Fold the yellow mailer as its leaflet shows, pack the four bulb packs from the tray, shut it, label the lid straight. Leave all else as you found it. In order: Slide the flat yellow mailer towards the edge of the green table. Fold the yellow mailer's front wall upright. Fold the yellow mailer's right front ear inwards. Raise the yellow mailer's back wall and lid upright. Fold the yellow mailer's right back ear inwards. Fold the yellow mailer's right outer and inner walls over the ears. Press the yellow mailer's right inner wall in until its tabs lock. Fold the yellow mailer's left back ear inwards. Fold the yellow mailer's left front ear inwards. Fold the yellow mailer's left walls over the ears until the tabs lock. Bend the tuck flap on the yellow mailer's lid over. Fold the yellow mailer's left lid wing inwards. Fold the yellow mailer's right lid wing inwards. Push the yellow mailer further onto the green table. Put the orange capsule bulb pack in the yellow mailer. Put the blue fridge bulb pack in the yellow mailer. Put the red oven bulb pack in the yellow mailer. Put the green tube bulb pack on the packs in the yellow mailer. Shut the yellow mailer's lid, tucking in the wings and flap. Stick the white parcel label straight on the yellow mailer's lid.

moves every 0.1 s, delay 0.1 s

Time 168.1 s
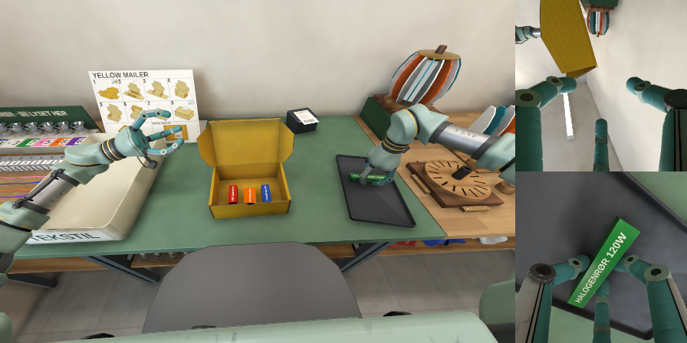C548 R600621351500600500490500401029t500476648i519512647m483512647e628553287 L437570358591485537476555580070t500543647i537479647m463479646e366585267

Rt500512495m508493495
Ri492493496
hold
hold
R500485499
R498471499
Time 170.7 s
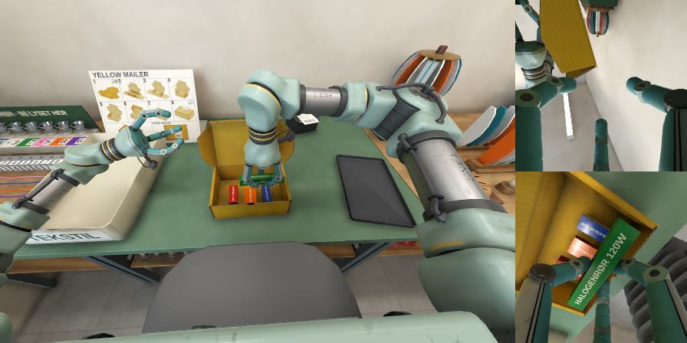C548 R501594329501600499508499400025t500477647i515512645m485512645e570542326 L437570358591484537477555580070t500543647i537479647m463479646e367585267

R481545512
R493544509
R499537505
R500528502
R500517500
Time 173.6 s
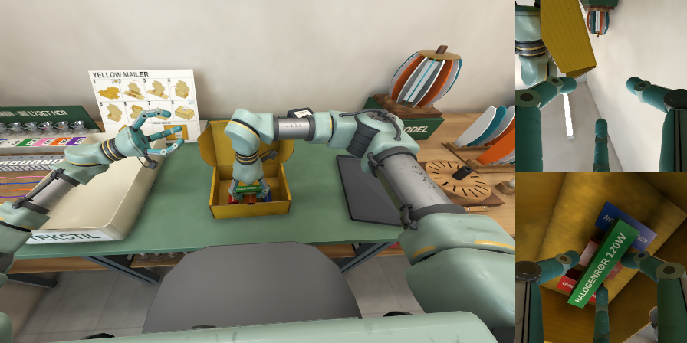C548 R491614334500600500508500400059t500461646i531519646m469519646e561555328 L438570357591484537476555580070t500543647i537479647m463479646e367585267

hold
R501490499m499500500
R501475498
R503456494500501501500
R507440486499502502500
R523437481498508508500
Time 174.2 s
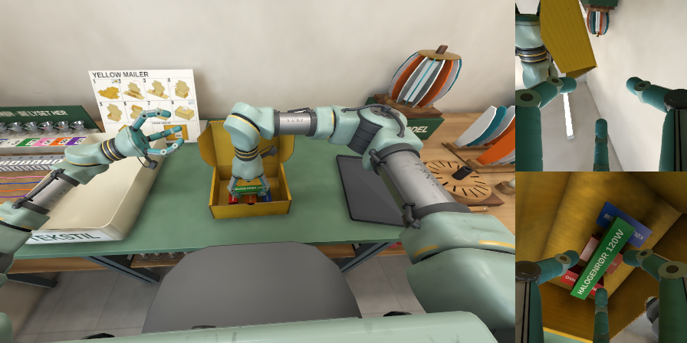C548 R491609334500600500508500400062t500461647i534519646m467520647e561551328 L438570357591484537477555580070t500543647i537479647m463479646e367585267

R547444480497516516500
R570456483495524524500
R586465487494528529500
R590470492494529532500
R587473498494529532500
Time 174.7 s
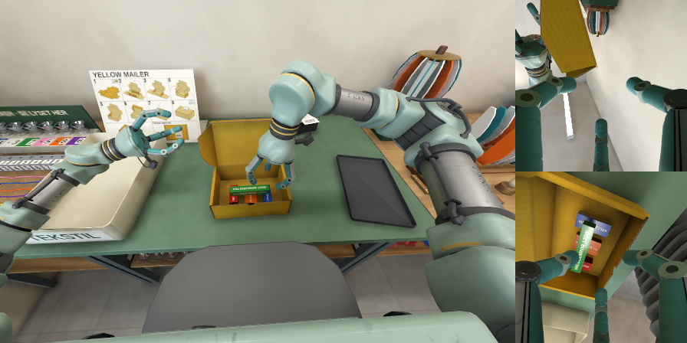C548 R505590328483598499491497400062t500461647i534519646m466520647e589549321 L438570358591484537477555580070t500543647i537479647m463479646e367585267

R574477507494526534500
R557480519495521536500
R539484531497515540500
R523486541499511542500
R513488547500509544500
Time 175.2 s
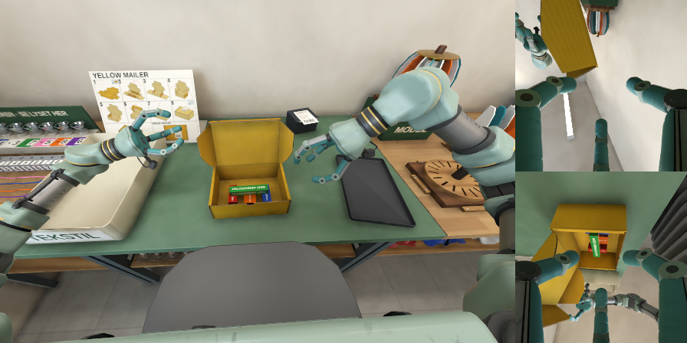C548 R533579331436577505463475411062t500461647i534519646m466520647e623564293 L437570358591485537476555580070t500543647i537479647m463479646e366585267

R507489550501508544500
R504490551501508545500
R501490550501508545500e473562499
R499490548501508545500e462566505
R497490547501508545500
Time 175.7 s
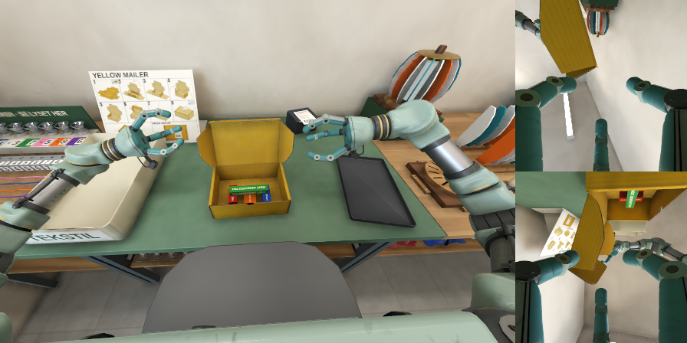C548 R535574351405528514474456414062t500461647i534519646m466520647e623583285 L437570358591485537476555580070t500543647i537479647m463479646e366585267

R497492538501507538500
R498495524500505525500
hold
hold
hold
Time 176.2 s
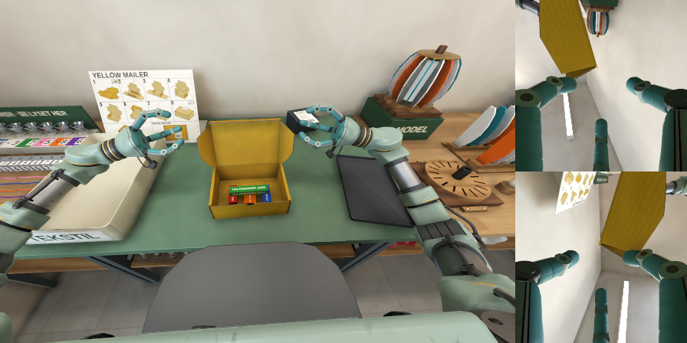C548 R535570364404484522489448415062t500461647i534519646m466520647e609602287 L437570358591484537476555580070t500543647i537479647m463479646e366585267

hold
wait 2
R499499499
hold
hold
R483499499500496498500 L518498501500503502500t500497500i497501500m503501500
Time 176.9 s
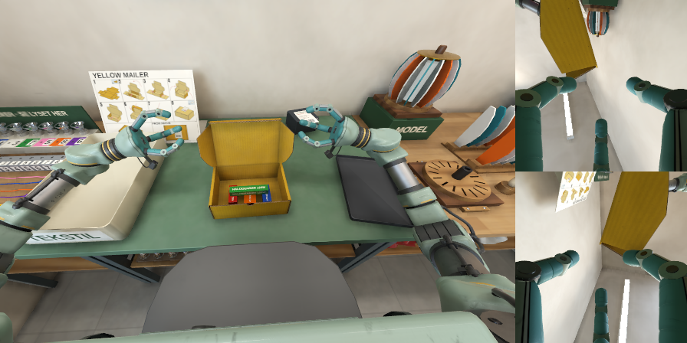C548 R534570365404484522489448415062t500461647i534519646m466520647e608602287 L437570358591484537476555580070t500543647i537479647m463479646e366585267

R466498499499493496500 L536498503500506503500t500490498i488506498m512506498
R452498498499489494500 L552497506500509505500t500497500i497502500m503502500
R449499497500488493500 L557498506501511505500t500489498i487507497m512507497
R455501488504485492500 L556498502502512507500t500502501i503498501m497498501
R464502479511484490500 L552499496505513508500
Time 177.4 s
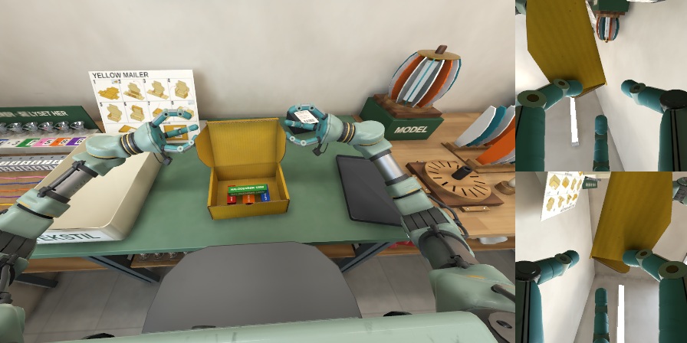C548 R521570364401489512496448415062t500461647i533519646m466520647e604600294 L452570359595489529482554582049t500534646i527484645m472484645e370585275

R477502472518483489500i501501501 L542501485511515511500i509495502
R489502471523483488500 L530502476517517514500i509496502
R498502472526484489500i502501501 L517502472523518516500i507497501
R503502473527486489500 L508502471526517517500i505499501
R504505472529489490500t500501500 L502504470528514516500
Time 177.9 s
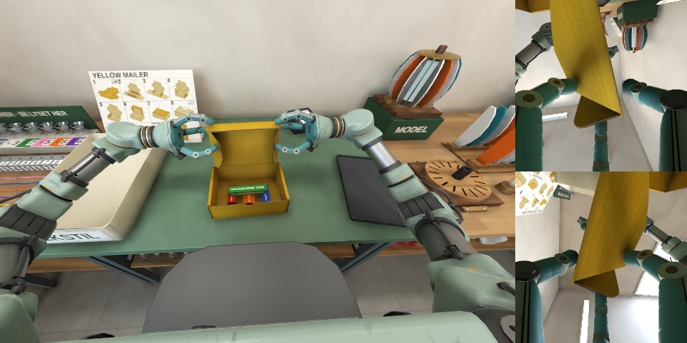C548 R513572354401504489509471405063t500460647i534520647m466520647e601594301 L466571352600502507493535593063t500539647i535479647m467480646e376582285

R504507469530491490500 L500506469530511516500
R504509468532493491500 L500508467531509515500i500502500
R505511467532493491500 L500510465532508515500
R505513467532494491500t500502500i500499500 L501512465532507515500i499503500
R505515467532495490500i500498500 L500514465532505515500i498503499
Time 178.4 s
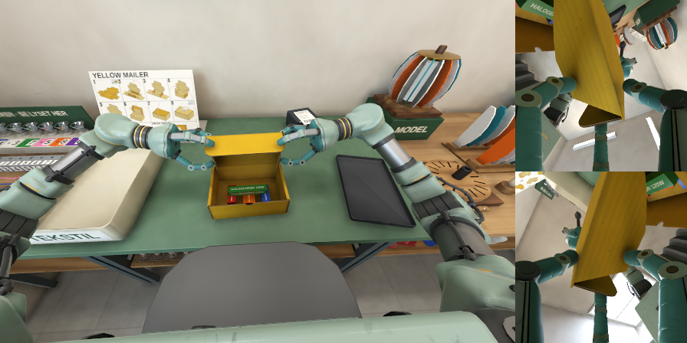C548 R515576342404523484519509402064t500460647i534521647m466519647e607590299 L466575340598522498504495600064t500539647i537478647m467480646e372577283

R505517468532496489500 L501517466532504516500i497503499
R505519469532497489500m501501500e520497480 L500520466532503517500
R505522470531498488500i499499499e520497479 L500523467531502519500i497502500
R505522472529499488500m502501499e519497479 L499522470530501520500
R504517480521500491500t500503499 L494509475526500520500i497501500
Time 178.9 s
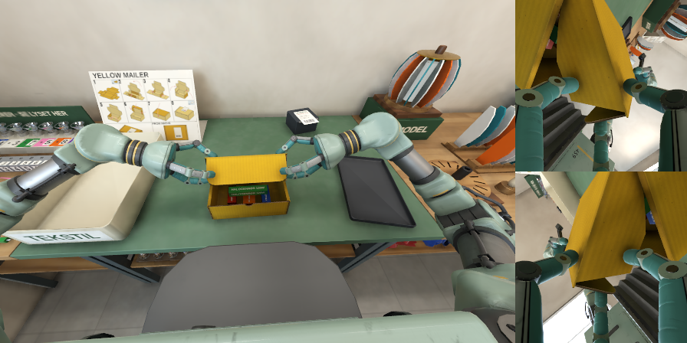C548 R517584331410543494527546415063t500460647i535519647m466520647e615588291 L465584327590543507514455588063t500539647i535481647m466480647e365573274

R502509488512500494500m501500500 L487492483522499521500
R501503495m500499500 L481478492520502520500t500499499i499500500
L477473502518507520500i500499500
Ri500501500 L476473512518517519500
L477474521517525519500i501499500
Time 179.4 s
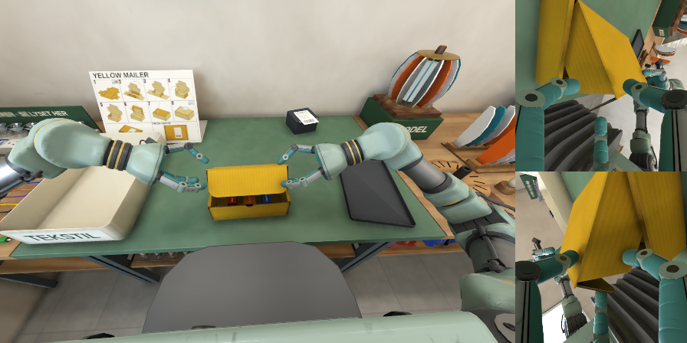C548 R518588328413549501531555423062t500461647i534519646m466520646e619587287 L459581324576561520532437571061t500539646i533481647m466480647e361563269

L485480530516531519500
L496486538516533519500
Rm501499501 L508495545516534519500
L518502550516535519500
Rt500503500 L526508551516535519500
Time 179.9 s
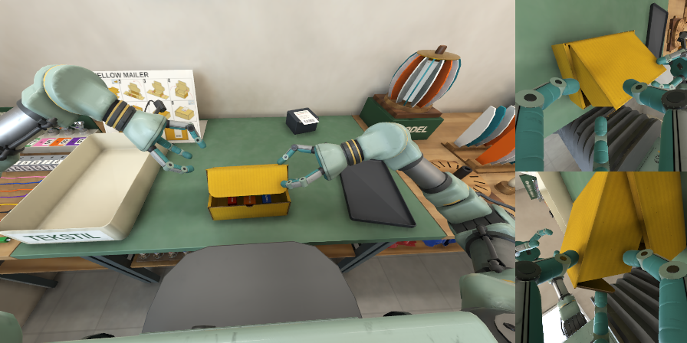C548 R518588328413550500531555423063t500461646i534520646m466520647e619587287 L455576337564576507570438536062t500539646i534481647m466480647e368555284

L532512551516535519500
L540518547517534519500
Rm502500499 L548523544517534519500
Rt500503499 L556529539517533518500
L560532535516532517500
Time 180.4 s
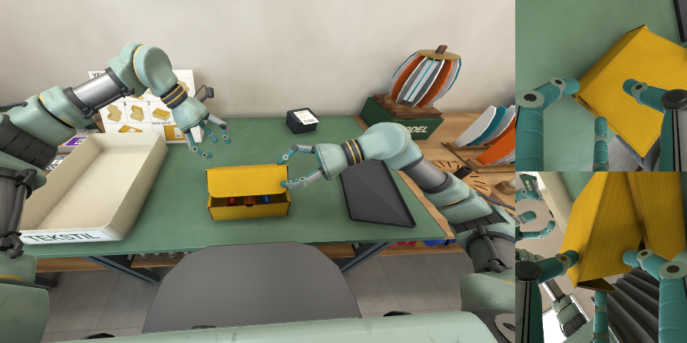C548 R518588328413549500531555423062t500461647i534520646m466519647e619587287 L469583356545590499589456486062t500539646i534481647m466480647e391546306

L561536530514527515500
L558539524511521512500
L554541517507513508500
L550543512504507504500
L547544508
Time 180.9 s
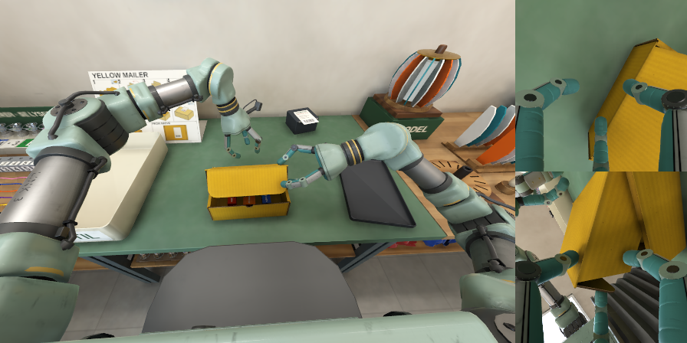C548 R518588327413549500531555423062t500461646i534520646m466520647e619587287 L491598366528596501585476453062t500539646i534481647m466480647e418545319

L543542506502501500500
L532531503
L518517501
hold
hold
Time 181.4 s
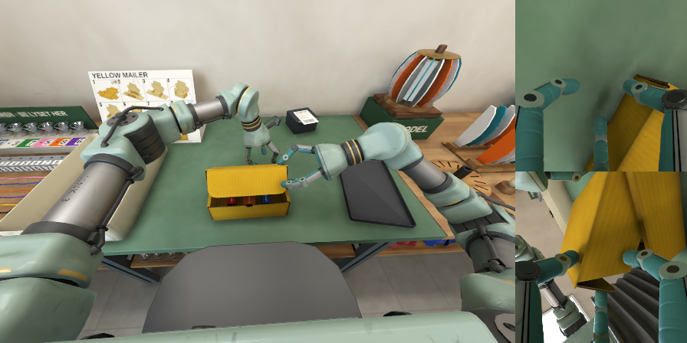C548 R518588327413549500531555423062t500461646i534520646m466520647e619587287 L504611369527596502584477451062t500539646i534481647m466480647e434553322

hold
Rt500503500m501499500 L499499498
R499501499504500501500 L499499496
R498504500509500501500 L499499493
R497506502511501501500 L500499490500501500500
R497507505 L500498488
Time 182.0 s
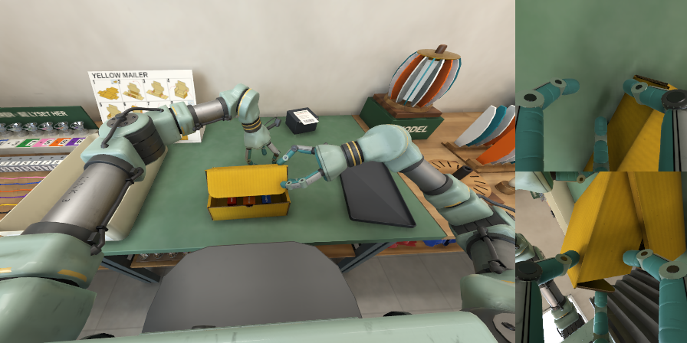C548 R518588328413549503530559425062t500462647i534520646m466519647e619587286 L505612368527596502584477451062t500539646i534481647m466480647e433554322

R497507509503500500500 L500498489
R497506511498500499500
R498506510497500498500t500501500 L499499496
R499507506498501497500
R500509500503502494500 L499499498
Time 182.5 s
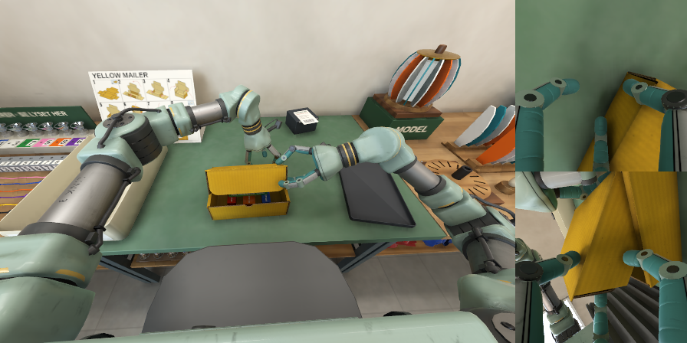C548 R517591331413549504531561427061t500463647i534520646m466519647e618589286 L505611365527596502584477450062t500539646i534481647m466480647e432554322

R501513495511503491500t500500499
R501514491517504488500m503500499
R501515488518505486500t500500499
R501513488514505486500t500501500m504500499
R500511488508505488500t500501500i499500500m503500500
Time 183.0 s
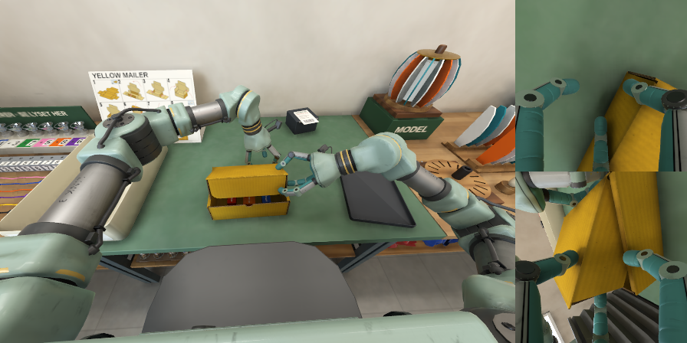C548 R518596330420558516536567435063t500460646i534520646m465519646e620587285 L505611365527596502584477450062t500539646i534481647m467480647e432554322

R500510489497504490500t500505499i495497499m505497499 Lm499501500
R500511488485502492500t500510498i491494498m509494498
R500512489475501493500t500511498i490494498m509493498 L499497500
R500512492470500495500i494496499m506494499 L498493504
R499510497470500496500t500506499i500500501m500496500 L497485505
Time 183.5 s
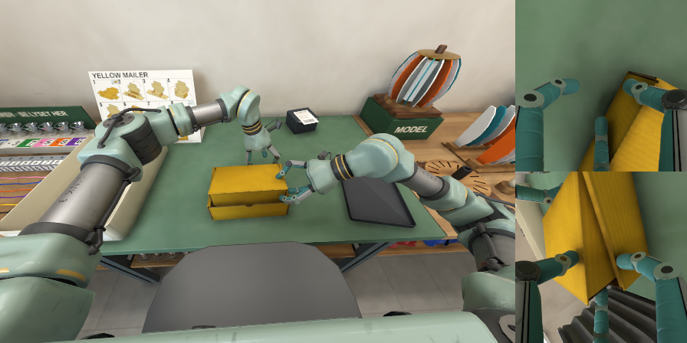C548 R519601326429569512541554427051t500462646i525514644m471517646e619585288 L505611365527596502584477450062t500539646i534481647m466481647e432554322

R499506503473500497500t500504499i503502501m497498500 L495474503
R498505508481500498500t500503500i504503501m497498500 L494465500
R498505512491500499500t500502500i504503501m500499500 L492459498m500499500
R498507511502500500500t500502500i502502501m502499500 L493464496
R499510508509500501500t500498501i503502501m500501500 L495475496
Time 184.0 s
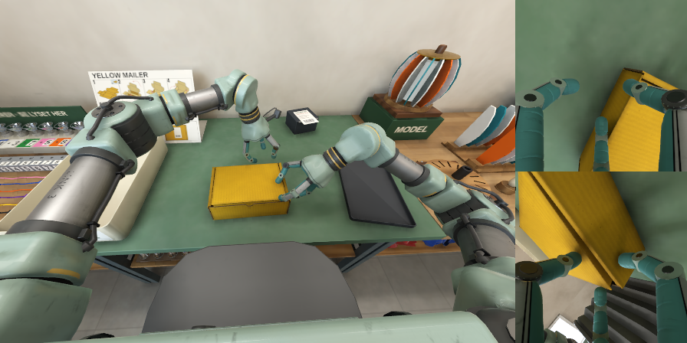C548 R519604327431572492542531415054t500464646i529516646m468517646e614584294 L503602366527596502584477450062t500539646i534481647m466481647e431548322

R499510504511500501500t500496501i504503501m497502501 L497487497
Rm497502500
Rt500497500
Rt500499500
Ri501500500m502504501
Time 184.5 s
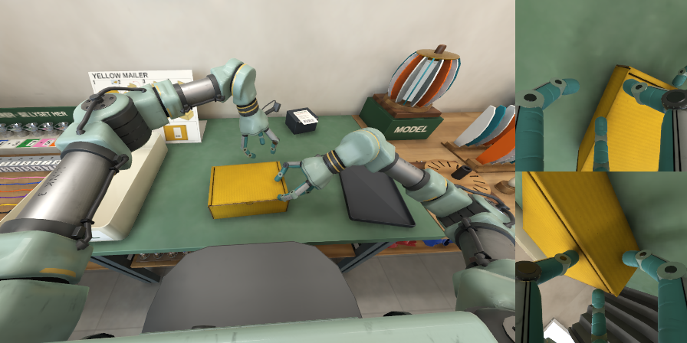C548 R519607329430571498542539418063t500460647i533520647m463516646e615586292 L502596366527596502584477450062t500539646i534481647m466480647e430544322

Rt500501500m503505502
hold
Rm505505502
L498499499
Rm506506501
Rm507506501
Rm507507501
Rm508507500
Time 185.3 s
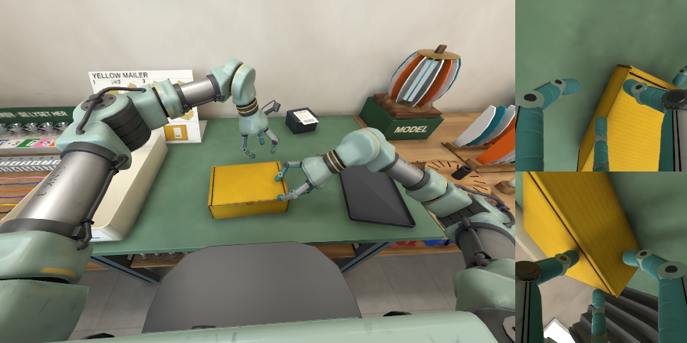C548 R519607329429571498542539418063t500461647i534519647m463517647e615586292 L502596366527596502584477450062t500539646i534481647m466480647e430544322

Rm508508500
Rm509508500
R498502499m509509500 L496497499
R503493499m510509500 L481486497500499499500
R508482500 L462475493499497499500
R513466501504500499500m511509500 L444472488498492496500
R515453502507500501500m506503499 L435476482496486494500
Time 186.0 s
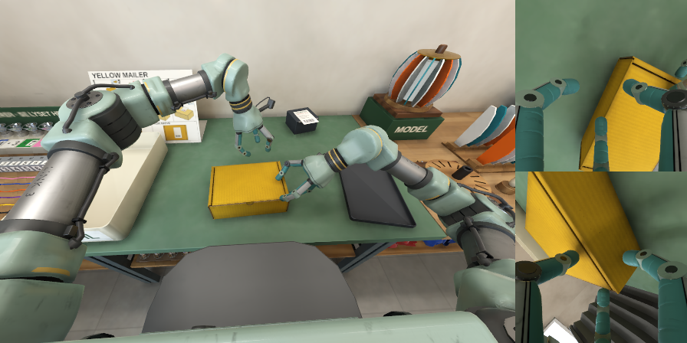C548 R520604329430571498542539418062t500461647i534519647m470525647e615585292 L496593365528596502584477452062t500539646i534481647m466480647e426542321

R517455506515501506500m496495500 L430484477494480491500
R517465511524501512500m494494500 L429489475493476490500
R519477516531501516500m494495500 L428492474493474489500e427521463
R520483518536501518500m497497500 L429493474493474489500e429523457
R520485519537501518500e520519452 L428493473493474488500e433521452
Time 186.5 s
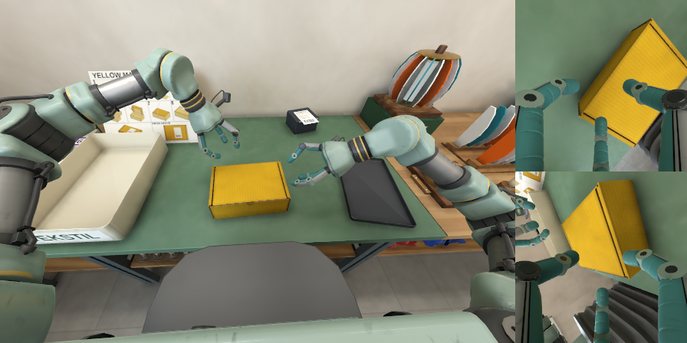C548 R527590334422561516535563431062t500461647i534519647m467520647e623580286 L470587357539592505591463479062t500539646i534481647m466480647e398543310

R520485519538501519500 L428494473492474488500
R519487519538501519500 L428495473492474488500
R519487521538501519500 L432495475492475489500
R520487522538502519500 L450494482495482492500
R520488521536502518500 L471496489497489496500
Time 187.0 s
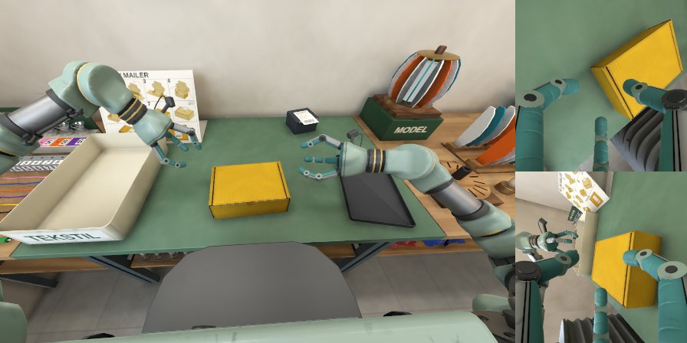C548 R534584343411525538514595472062t500461647i534519647m467519647e629589268 L443585348550586511585449514062t500539646i534481647m466480647e373551290

R516492516527502514500 L490498495
hold
hold
hold
R499498498501500500500
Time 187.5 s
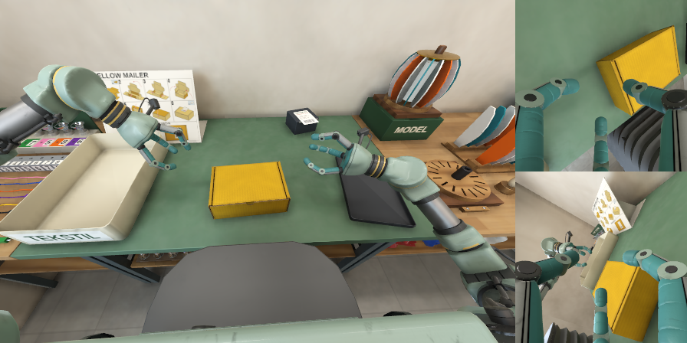C548 R539581348410500544500600500062t500461647i534519647m467519647e622604262 L438585347551585513582447521062t500539646i534481647m466480647e368552283

hold
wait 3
L501499500
hold
hold
hold
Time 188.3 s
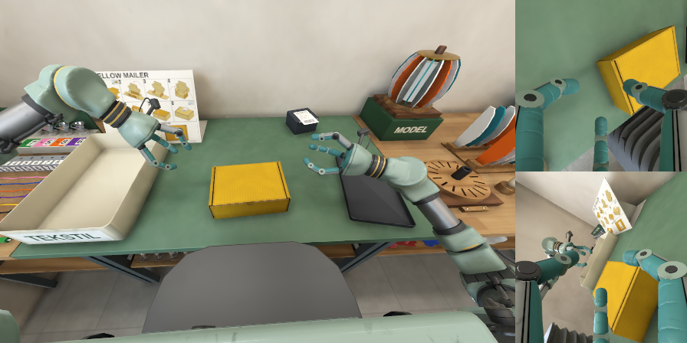C548 R539581348410500544500600500062t500461647i534519647m467519647e622604262 L438585347551585513582447520062t500539646i534481647m466480647e368552284

hold
B499496500
B497486500
B494471500
B492457500
L508496498 B490446500
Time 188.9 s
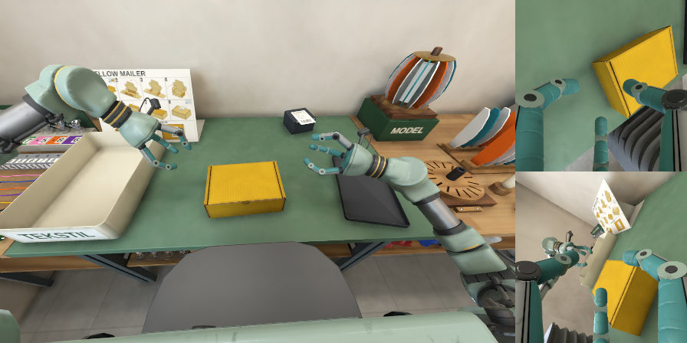C548 R540581348410500544501600500062t500461647i534519647m467519647e622604262 L439585347552585513582447521062t500539646i534481647m466480647e369552284

B488439500
B487437500
B488441501
B490449501
B493461500
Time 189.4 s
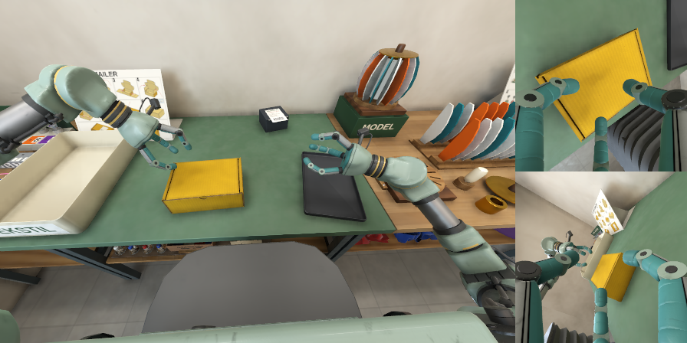C548 R538581348410499544499600500062t500461647i534519647m467519647e620604262 L438584347551585513583448520062t500539646i534481647m466480647e367552284

B495475499
hold
L495500499500500499500
hold
hold
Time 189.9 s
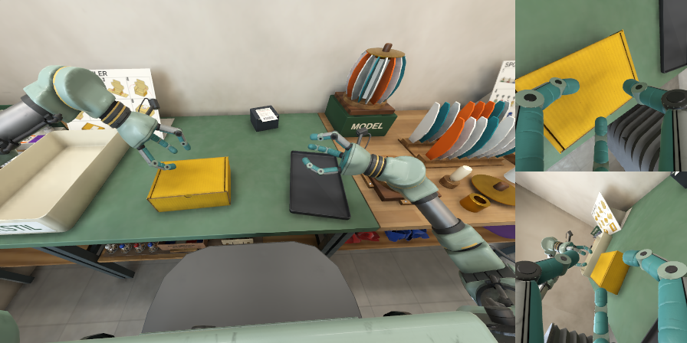C548 R538581348410500544500600500062t500461647i534519647m467519647e621604263 L437585347551585513582447521062t500539646i534481647m466480647e367552284

hold
hold
hold
hold
hold
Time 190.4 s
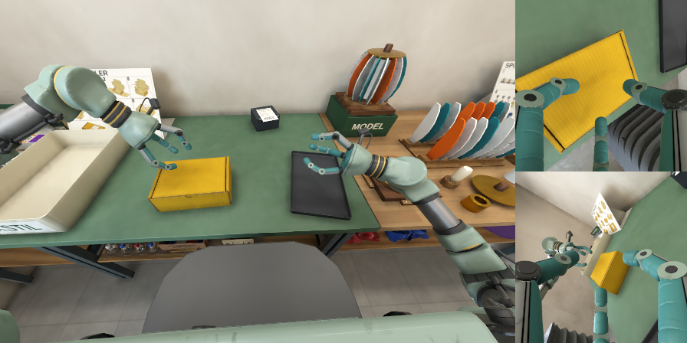C548 R539581348410500544500600500062t500461647i534519647m467519647e621604262 L438584347551585513582447520062t500539646i534481647m466480647e367552284

hold
hold
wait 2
R499499499
R497499501499500501500
R493499503499499502500e497501507
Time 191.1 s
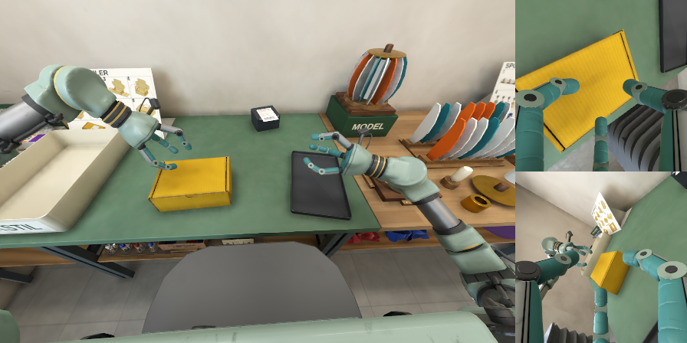C548 R539581348410500544500600500062t500461647i534519647m467519647e622604262 L438585347551585513582447520062t500539646i534481647m466480647e368552284

R490498505498499504500e495501511
R486498507497499505500e494500514
R482498509496499506500e492501517
R478499511494498507500e491500521
R474499513493498507500e489499524
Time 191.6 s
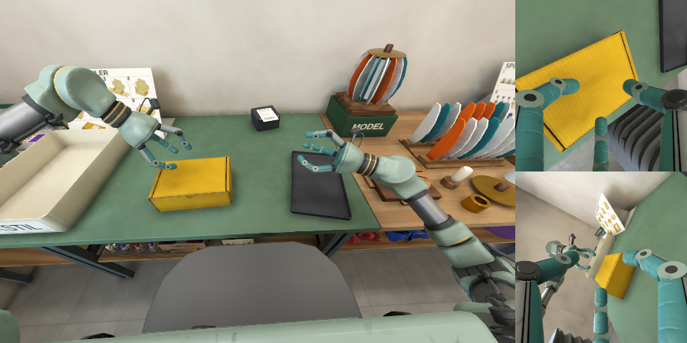C548 R534581351410496543494600497062t500461647i534519647m467519647e620604266 L438585347551585513582447520062t500539646i534481647m466480647e368552284

R470500515492498508500e488498527
R467500516492498507500e486497530
R464502517491498507500e485495533
R461503518490498506500e484492535
R458505518489498506500e482489537
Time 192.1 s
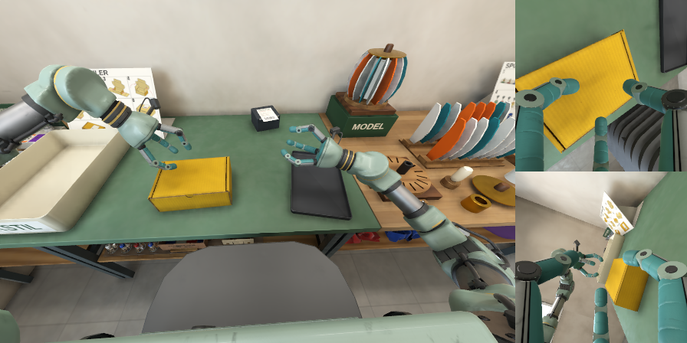C548 R522581357409491540484598485062t500461647i534519647m467519647e616603276 L438584347551585513582447520062t500539646i534481647m466480647e368552284

R456507519489498505500e481487538
R456510519488499503500e480484539
R456513520488500501500e480480540
R457515520488501498500e480476540
R459518520489502496500e480472540
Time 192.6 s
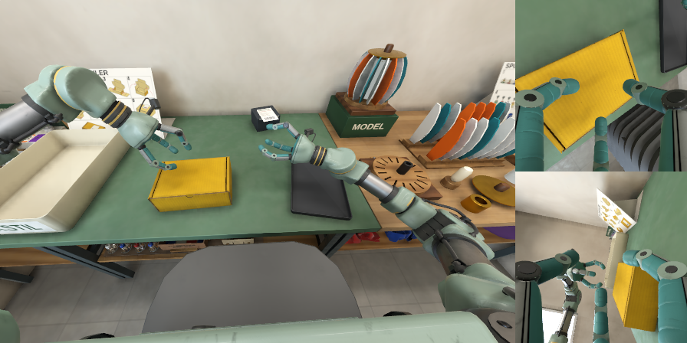C548 R505585365409493540479593470062t500461647i534519647m467519647e609599290 L438585347551585513582447520062t500539646i534481647m466480647e368552284

R464520521489503494500e480469539
R469523523490505493500e480466537
R476524525491506491500
R482525527493508489500
R490525529495509487500
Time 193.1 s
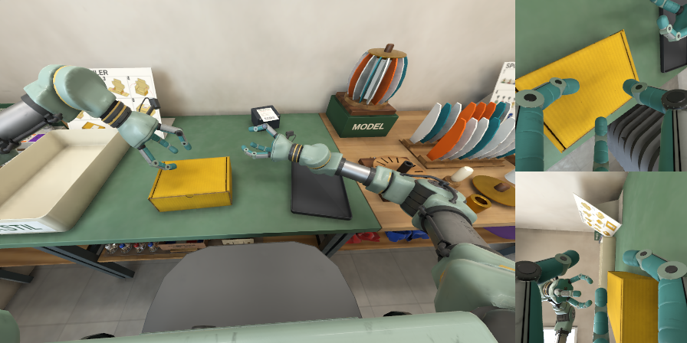C548 R491594374411506544485589458062t500461647i534519647m467519647e601587305 L438585347551585513582447520062t500539646i534481647m466480647e368552283

R498523531497511486500
R507520533498512486500
R515516535500513486500
R522512537502514486500
R528507537503514486500
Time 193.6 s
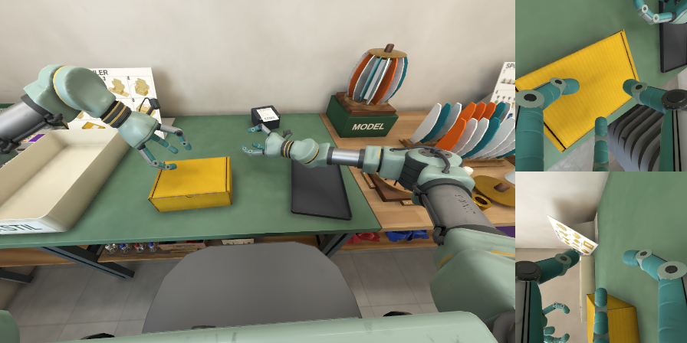C548 R491603386419521555493589456062t500461647i534519647m467519647e595571315 L438585346551585513582447520062t500539646i534481647m466480647e368552283

R532502537504514486500e486458513
R536497537505514486500e485458512
R537493535506514487500e487461509
R538489533507513488500e488465506
R536486529507512490500e489470505
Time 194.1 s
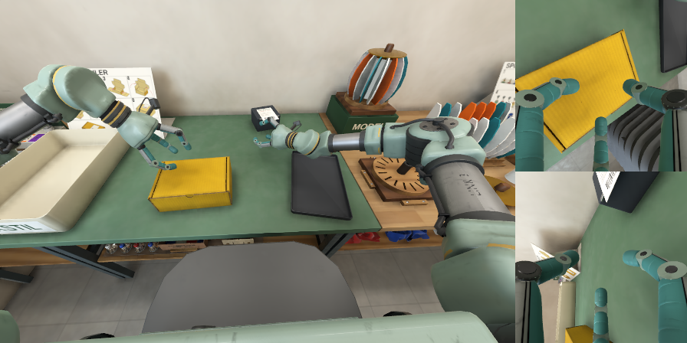C548 R504605401436531570502592461062t500461647i534519647m467519647e591555319 L438584346551585513582447520062t500539646i534481647m466480647e368552283

R533484525507510491500e490474504
R530485521506509493500e491478503
R525486517505507494500
R519488513504506496500
R513491508503504497500
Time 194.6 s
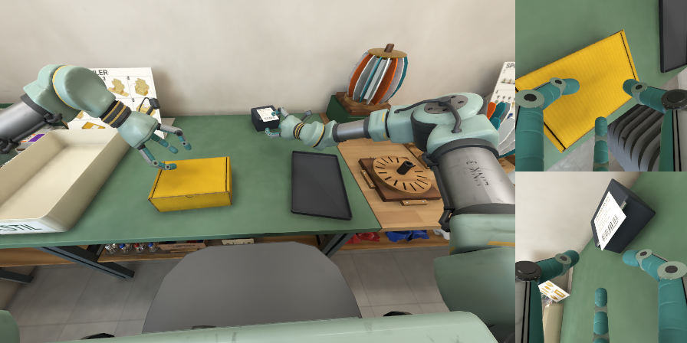C548 R518600412450531581509595469062t500461647i534519647m467519647e588544320 L438584346551585513582447520062t500539646i534481647m466480647e368552283

hold
hold
R502498499
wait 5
R501498498
hold
hold
hold
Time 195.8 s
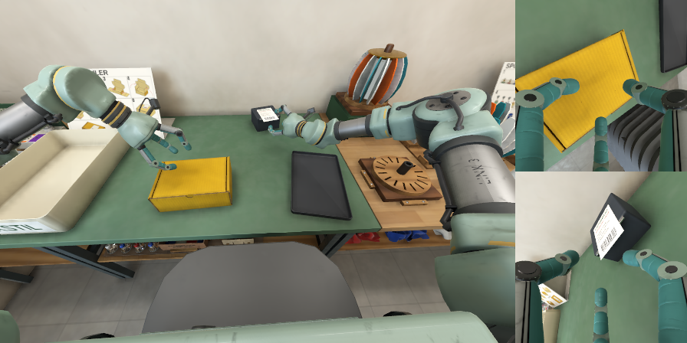C548 R520598414453530583510595471062t500461647i534519647m467519647e588542320 L438585346551585513582447520062t500539646i534481647m466480647e368552283

R498508507502501501500t500503500i497498500m502499500 Lt500498500i498501500m502501500
R495518516504501501500t500511500i490494500m510494500e490538507 Lt500490500i490505500m509506500
R493526523505501502500t500512500i489494500m511494500e483551508 Lt500489500i490506500m510506500
R493527525505502502500t500512500i489494500m511494500e480552507 Lt500489500i489506500m510506500
R494520523t500503499i496497499m504498499e479543506 Lt500489500i489506500m511506500
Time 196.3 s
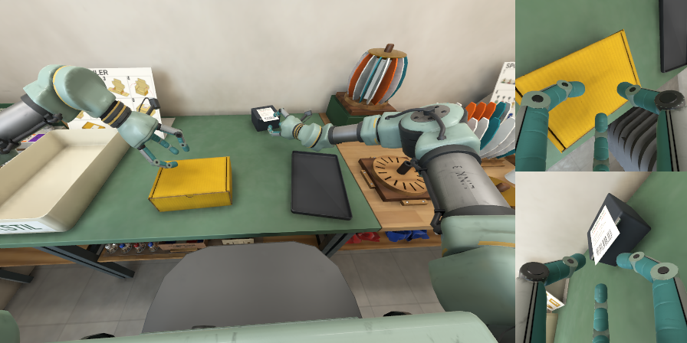C548 R519602418454528584509596473045t500470647i526515647m473515647e586549322 L438584346551585513582447520047t500531646i527484647m472484647e368552283

R494513520503501501500t500511496i486492494m514492494e479534505 Lt500489501i490506500m510506500
R495505518t500502499i497498499m503498499e480523504 Lt500495498i492505497m508505497
R494500517t500510497i487493495m512493495e480519504 Lt500498500i497502500m503501500
R494498516t500498502i503502503m497501503 Lt500495498i494504497m506503497
R495498515t500502500i497498499m503498499 Lt500487495i485508492m515508492
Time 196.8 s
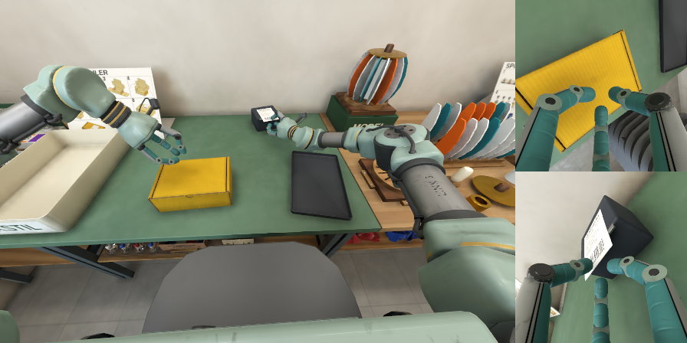C548 R516608427454524586507597477017t500482644i513508643m487508643e579561323 L438585346551585513582447520020t500519646i515492646m485491646e368552283

R497499510t500509496i489494494m511494494 Lt500501500i499500500m500501500
Rt500499502i504502502m497502502 Lt500497499i494503498m505503498
Lt500506504i508495505m493496505
hold
Rt500497501
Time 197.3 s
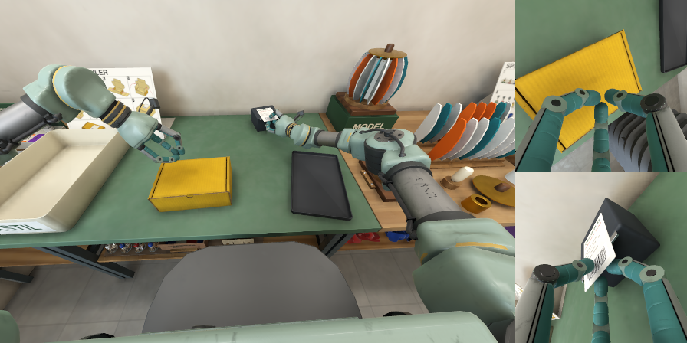C548 R515608431454524586507597477021t500481647i516509646m485509646e575565324 L438585346551585513582447520010t500515645i510494645m489494645e368552283

hold
hold
hold
R500497497
hold
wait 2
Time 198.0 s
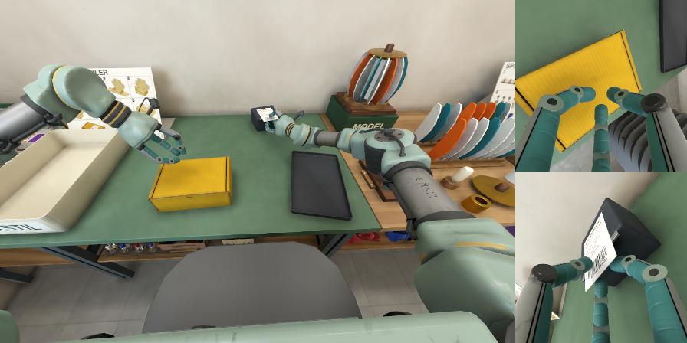C548 R515608431454524586507597477025t500479647i518510647m483510647e575565324 L438585346551585513582447520017t500517647i514491647m486492647e368552283

hold
Rt500506500i495497500m504497500
hold
Rt500506500i495497500m505497500
Rt500506500i495497500m505498500
Rt500506500i495497500m505498500
Rt500506500i495497500m505497500
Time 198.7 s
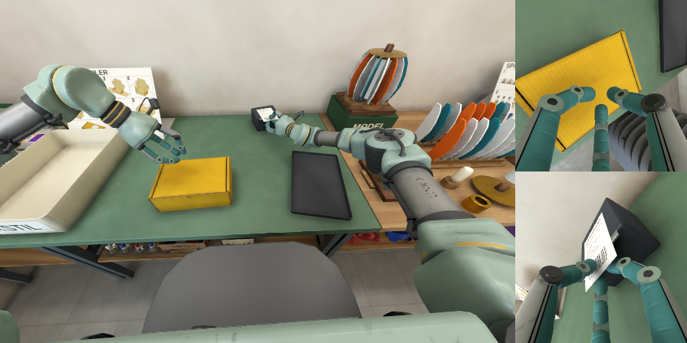C548 R515608431454524586507597477013t500486647i513507647m487507647e575565324 L438585346551585513582447520017t500517647i514491647m486492647e368552283

Rt500501500i495497500m505497500
Rt500500499i495497499m505497499
Ri495497500m505497500
Rt500508497i494497496m506496496
Rt500513495i488494492m511494492
